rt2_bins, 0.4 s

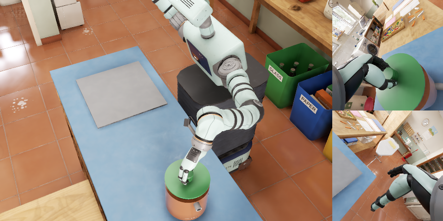R 502 -277 419, 0 0 -100, 100 0 0, 81, tips 13 -10 103, 18 89 104, 3 90 105. L 581 608 177, 1 0 -100, -87 -50 0, 28, tips 13 -19 104, 17 -60 105, 3 -59 105. Base. Camera 922 1114 1126, -32 -61 -73, -88 47 -1

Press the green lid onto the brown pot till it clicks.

0 128 128 128 128 128 128 0 128 128 128 128 128 128 128 128 128 128 126 128 128 128 128 214 128 128 128 128 128 128 128 128 128 128 128 128
